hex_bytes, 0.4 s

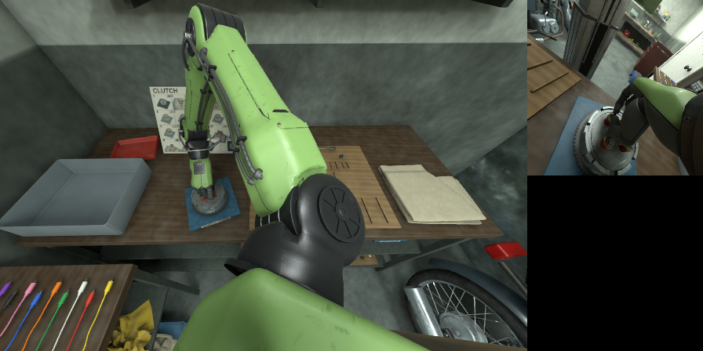R -186 540 341, 1 100 -4, 11 -4 -99, 0, tips 18 35 106, 20 56 108, 7 43 67, -10 41 58. Base. Head -66 52. Camera 636, 0 79 61, 100 0 0

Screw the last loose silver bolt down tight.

7F37ED8008667E5B10FFF8008008008008008008008077D980080A7F0800800800800800
